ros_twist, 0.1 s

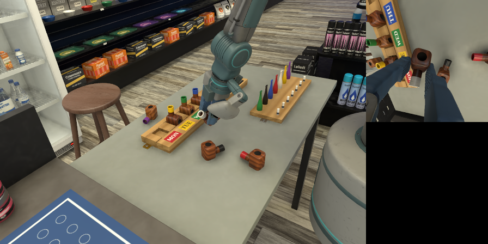R 455 180 102, 31 0 -95, -93 22 -31, 37. Base. Camera -75 642 559, 69 -47 -55, -60 -80 -8

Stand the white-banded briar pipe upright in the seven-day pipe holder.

twist: {linear: {x: 0.113, y: -0.093, z: 0.011}, angular: {x: 0.39, y: -0.14, z: -0.58}}
gripper: {position: 0.027}
cmd_vel: {linear: {x: 0.000, y: 0.000}, angular: {z: 0.00}}
